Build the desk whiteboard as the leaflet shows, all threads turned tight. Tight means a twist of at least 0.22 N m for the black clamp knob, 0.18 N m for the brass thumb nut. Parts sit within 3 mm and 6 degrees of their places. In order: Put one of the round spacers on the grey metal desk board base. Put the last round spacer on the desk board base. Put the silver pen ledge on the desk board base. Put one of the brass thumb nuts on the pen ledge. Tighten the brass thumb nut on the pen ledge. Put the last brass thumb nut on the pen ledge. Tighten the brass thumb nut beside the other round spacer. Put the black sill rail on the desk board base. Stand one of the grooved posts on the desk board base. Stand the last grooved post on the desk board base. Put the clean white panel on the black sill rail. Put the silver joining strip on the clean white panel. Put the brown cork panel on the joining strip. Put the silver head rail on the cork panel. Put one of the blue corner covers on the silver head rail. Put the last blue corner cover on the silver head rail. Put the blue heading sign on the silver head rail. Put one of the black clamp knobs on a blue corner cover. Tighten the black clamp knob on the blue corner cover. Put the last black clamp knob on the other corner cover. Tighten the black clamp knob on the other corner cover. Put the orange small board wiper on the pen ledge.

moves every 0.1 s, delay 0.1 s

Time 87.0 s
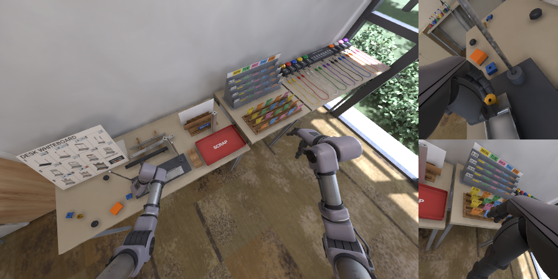C563 R601651318500600500500500600096t515488623i526605624m505606625r484606622l460602603e606638221 L399727280501600500585500553018t516469624i522437625m505436625r489460560l473462555e439654218 E500563

L500500500501554501500l500499498
L500500500501555500500t501485495r500499498l500499498
L499500500501554500500t501486496i500506498m500506498r500499498
L499500500501555500500t501487496r500499499l500499499
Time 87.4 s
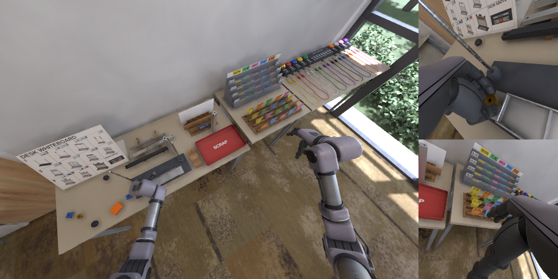C563 R601651318500600500500500600096t515488623i526605624m505606625r484606622l460602603e606638221 L399727280500600499597500474018t515470624i522437625m505437625r488459557l473461552e438655196 E500563

L499500500500553499500t501487496i500505498m500505498r500499499l500499499
L499500500501550499500t500490497i500504499m500504498
L499499501501532500500t500496499i500501500m500502499
L499499501501509500500t500499500i500499500m500499500r500501500l500501501
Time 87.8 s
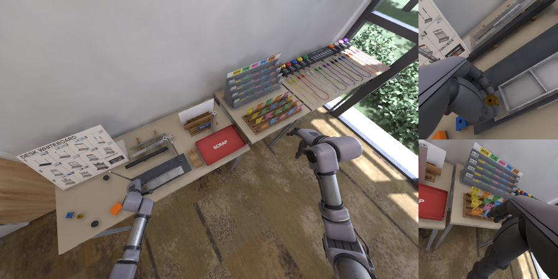C563 R601651318500600500500500600096t515488623i526605624m505606625r484606622l460602603e606638221 L400727280500600499549499413018t515470624i522437624m505437625r488457556l472460551e426651183 E500563

L499500501501483499500t499500500
L499500501500461499500t499500500i500499500m500499500
L500500501500449500500t500500499i500499500m500498500
L500500501500446500500t501502499i500498500m500497500
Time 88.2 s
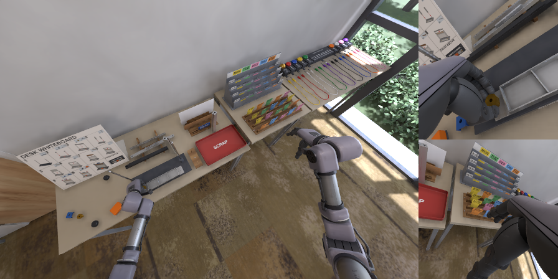C563 R601651318500600500500500600096t515488623i526605624m505606625r484606622l460602603e606638221 L399727280500600499564499424022t514472624i522436625m505436625r488458556l473461552e429652185 E500563

L500500501500447500500t501503500i500496500m500496500
L499500501500446501500i500497500
L500500501499446501500i500498500m500497500r500501503l500500502
L500500501499446500500t500499500m500501500r500502510l500501508
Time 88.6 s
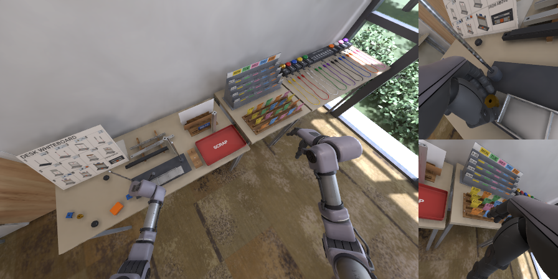C563 R601651318500600500500500600096t515488623i526605624m505606625r484606622l460602603e606638220 L399727280500600501600500495028t515475624i522432625m505432625r488458556l473461552e439655201 E500563

L500500501499447500500t500495500i500503500m500504500
L500500500499445500500l500501505
L500500500499446499500t500496500m500504500
L500500499499448499500t500499500m500500501
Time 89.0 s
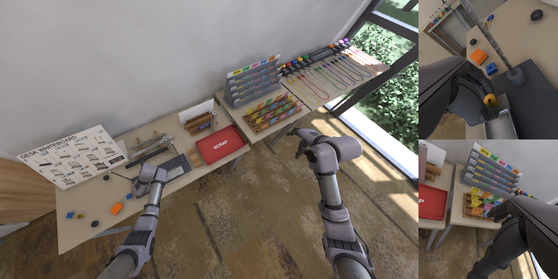C563 R601651318500600500500500600096t515488623i526605624m505606625r484606622l460602603e606638220 L399727280499600501572500570023t515472624i522434625m505434625r489460565l473462560e438653223 E500563

L500499500499465499500t500497499m500502499l500500499
L500499500499485499500t501489497i500504499m500505498r500499498l500500497
Lt502482494i499508498m500509496r500500497
Lr500500497l500500497
